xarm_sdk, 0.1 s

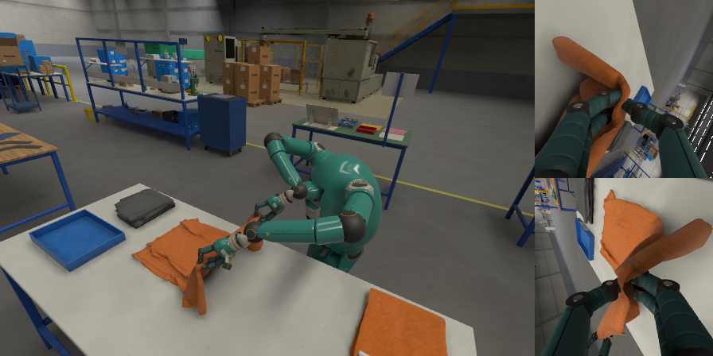R 444 86 228, 76 -20 -62, -60 16 -79, 0, tips 0 -3 141, 12 4 144, -12 6 145. L 686 325 231, 76 -20 -62, 64 7 77, 0, tips 0 5 142, 12 -7 145, -12 -6 144. Base. Camera 646 1022 909, -23 -86 -45, -97 23 5
right.set_servo_cartesian([443.9, 85.6, 228.2, -128.2, -0.1, -104.9])
right.set_gripper_position(0)
right.move_thumb(0.0, -3.3, 141.3)
right.move_index(11.5, 3.9, 143.6)
right.move_middle(-11.5, 6.1, 145.3)
left.set_servo_cartesian([686.1, 324.7, 230.6, 128.7, 10.3, 83.7])
left.set_gripper_position(0)
left.move_thumb(0.0, 4.9, 141.5)
left.move_index(11.5, -6.6, 144.5)
left.move_middle(-11.5, -5.9, 144.1)
base.move(0.0, 0.0, 0.0)

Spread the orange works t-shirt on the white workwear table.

right.set_servo_cartesian([428.7, 100.5, 209.2, -129.8, -0.1, -104.9])
right.move_thumb(0.0, 16.6, 128.8)
right.move_index(11.5, -13.1, 134.5)
right.move_middle(-11.5, -13.5, 134.2)
left.set_servo_cartesian([670.6, 340.0, 210.9, 129.9, 9.4, 83.4])
left.move_thumb(0.0, -15.9, 128.4)
left.move_index(11.5, 12.1, 135.3)
left.move_middle(-11.5, 11.5, 135.1)
base.move(0.0, -0.1, 0.0)
